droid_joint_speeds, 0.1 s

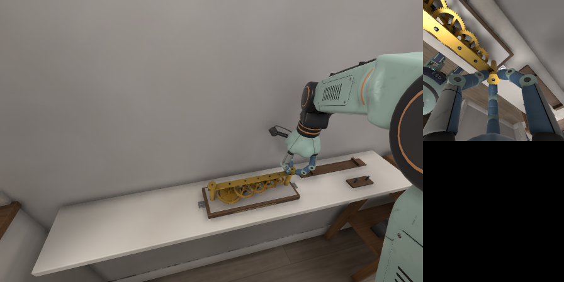R joints 23 8 100 5 62 52, 407 -163 103, -1 1 -100, 24 -97 -1, 19, tips 0 -18 146, 15 8 146, -15 8 146. Torso joints 156. Base. Camera 65 191 557, 75 -18 -63, -23 -97 0

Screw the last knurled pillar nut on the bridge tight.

[0.00, 0.01, -0.01, 0.00, 0.01, -0.04, 0.97, 0.000, -0.010, 0.003, 0.032, 0.020, 0.018, -0.026, 0.020, 0.021, 0.000, 0.000, 0.000, 0.00]
